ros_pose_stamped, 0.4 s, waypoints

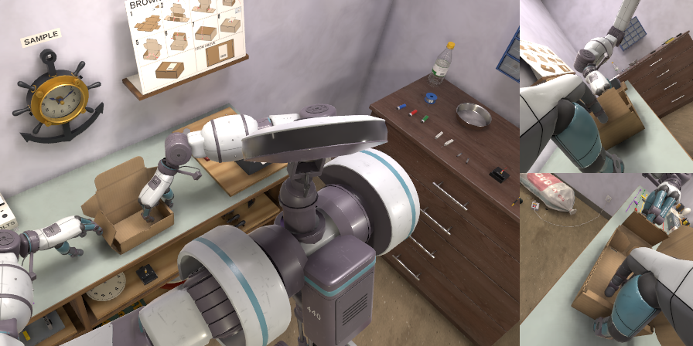R 606 22 24, 0 -8 -100, -4 100 -7, 26, tips 21 25 153, 23 87 153, 9 55 78. L 605 256 74, 2 -56 -83, -2 83 -56, 46, tips 21 -6 153, 22 -90 155, 9 -54 93. Base. Camera -292 508 1367, 47 -49 -74, -63 -77 11
right_pose: {position: {x: 0.6065, y: 0.0218, z: 0.0239}, orientation: {x: 0.018, y: -0.999, z: 0.038, w: 0.002}}
right_gripper: {position: 0.0259}
right_thumb: {thumb_x: 0.0215, thumb_y: 0.0247, thumb_z: 0.1534}
right_index: {index_x: 0.0226, index_y: 0.0866, index_z: 0.1529}
right_middle: {middle_x: 0.0087, middle_y: 0.0554, middle_z: 0.0785}
left_pose: {position: {x: 0.6051, y: 0.2556, z: 0.0737}, orientation: {x: -0.012, y: 0.957, z: -0.291, w: 0.008}}
left_gripper: {position: 0.0460}
left_thumb: {thumb_x: 0.0212, thumb_y: -0.0057, thumb_z: 0.1534}
left_index: {index_x: 0.0221, index_y: -0.0898, index_z: 0.1545}
left_middle: {middle_x: 0.0087, middle_y: -0.0544, middle_z: 0.0930}
base: {forward: 0.0000, left: 0.0000, turn_left: 0.000}

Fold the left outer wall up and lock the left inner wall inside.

right_pose: {position: {x: 0.6046, y: 0.0187, z: 0.0068}, orientation: {x: 0.021, y: -0.998, z: 0.053, w: 0.005}}
right_gripper: {position: 0.0106}
right_thumb: {thumb_x: 0.0224, thumb_y: 0.0378, thumb_z: 0.1514}
right_index: {index_x: 0.0236, index_y: 0.0806, index_z: 0.1527}
right_middle: {middle_x: 0.0087, middle_y: 0.0554, middle_z: 0.0784}
left_pose: {position: {x: 0.6088, y: 0.1987, z: 0.0647}, orientation: {x: -0.012, y: 0.949, z: -0.314, w: 0.007}}
left_gripper: {position: 0.0295}
left_thumb: {thumb_x: 0.0212, thumb_y: -0.0241, thumb_z: 0.1533}
left_index: {index_x: 0.0220, index_y: -0.0900, index_z: 0.1546}
left_middle: {middle_x: 0.0087, middle_y: -0.0545, middle_z: 0.0932}
base: {forward: 0.0001, left: -0.0001, turn_left: 0.000}
